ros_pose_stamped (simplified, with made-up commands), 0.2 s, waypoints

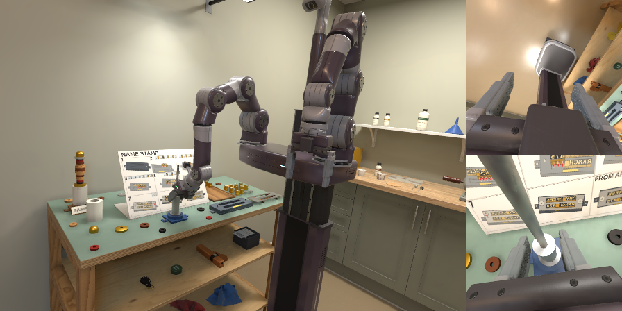R 334 -345 960, 2 -74 -67, -100 -3 0, 46. L 275 232 1193, -1 0 -100, 20 -98 0, 94. Base. Camera 915 606 1363, -68 -72 -18, -74 67 10
right_pose: {position: {x: 0.3340, y: -0.3452, z: 0.9604}, orientation: {x: 0.656, y: -0.637, z: 0.291, w: 0.282}}
right_gripper: {position: 0.0463}
left_pose: {position: {x: 0.2752, y: 0.2317, z: 1.1926}, orientation: {x: -0.995, y: -0.099, z: 0.006, w: 0.001}}
left_gripper: {position: 0.0940}
base: {forward: 0.0000, left: 0.0000, turn_left: 0.000}

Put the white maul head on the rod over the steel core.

right_pose: {position: {x: 0.3343, y: -0.3399, z: 0.9646}, orientation: {x: 0.656, y: -0.636, z: 0.291, w: 0.282}}
left_pose: {position: {x: 0.2752, y: 0.2319, z: 1.1926}, orientation: {x: -0.995, y: -0.099, z: 0.005, w: 0.001}}
